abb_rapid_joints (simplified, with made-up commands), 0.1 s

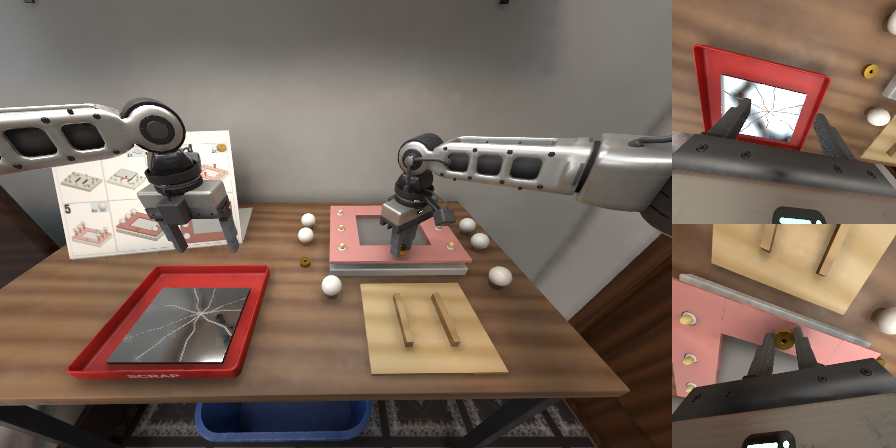R joints 101 21 -106 77 -77 82 -167, 518 -99 844, 0 -1 -100, -64 77 -1, 27. L joints 118 60 -111 107 104 -89 51, 420 280 903, 0 0 -100, 11 -99 0, 87. Torso joints 287. Base. Head 6 36. Camera 127 9 1177, 81 8 -58, 10 -100 0
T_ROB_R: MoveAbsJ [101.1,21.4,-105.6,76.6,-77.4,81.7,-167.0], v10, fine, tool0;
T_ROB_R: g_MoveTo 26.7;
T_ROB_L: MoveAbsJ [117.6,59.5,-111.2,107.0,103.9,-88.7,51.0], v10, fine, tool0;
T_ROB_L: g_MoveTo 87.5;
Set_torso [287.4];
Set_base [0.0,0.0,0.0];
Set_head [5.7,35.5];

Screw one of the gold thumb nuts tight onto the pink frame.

T_ROB_R: MoveAbsJ [100.6,21.4,-105.7,76.6,-77.7,81.2,-166.8], v40, fine, tool0;
T_ROB_R: g_MoveTo 15.5;
